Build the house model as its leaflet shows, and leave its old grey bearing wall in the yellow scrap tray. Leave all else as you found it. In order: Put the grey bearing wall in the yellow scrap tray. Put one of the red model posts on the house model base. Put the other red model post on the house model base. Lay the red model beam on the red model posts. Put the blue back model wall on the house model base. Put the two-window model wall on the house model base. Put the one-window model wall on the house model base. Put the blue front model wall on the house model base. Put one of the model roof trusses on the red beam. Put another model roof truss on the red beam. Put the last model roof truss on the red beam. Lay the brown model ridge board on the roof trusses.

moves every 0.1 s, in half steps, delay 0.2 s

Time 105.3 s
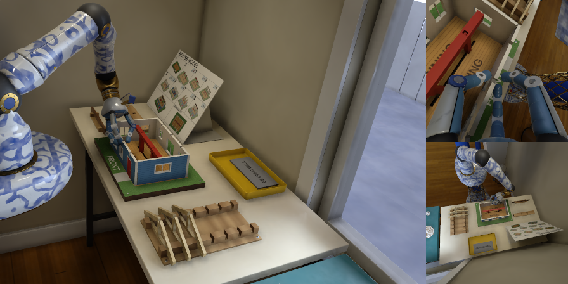C528 R446669563537572442412506452022t500479646i514510645m484510645e426568540

R529454426492464494500i502501501
R530460424491464493500
R530464424491464493500
R531468419491464493500e486446443
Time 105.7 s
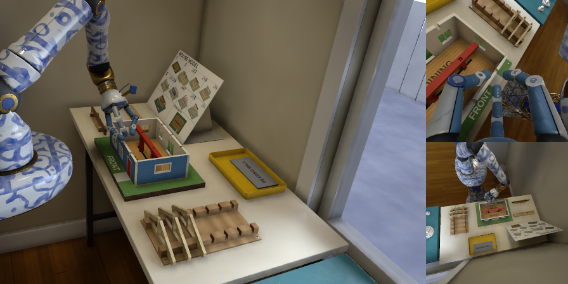C528 R452657549551569448424507435026t500479646i518511646m482510647e424552530

R532474417494464494500t500500501
R533478418494464494500
R533484418495474498500
R534490416501490504500
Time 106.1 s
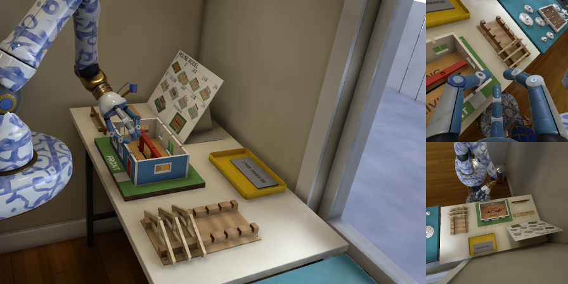C528 R459650533567563461445507416027t500479646i519511647m481510647e421540517

R536496417505508509500
R537500419508524512500
R536506423509532514500
R536512423508536512500
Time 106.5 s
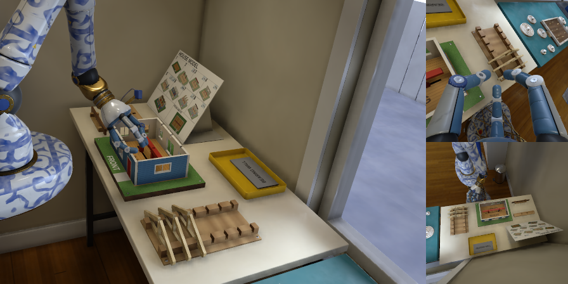C528 R467648515570564468453506412027t500479647i519511647m481510647e418532505

R536518423508536512500
R537524425508534512500
R535532426508536512500
R534542433508536512500
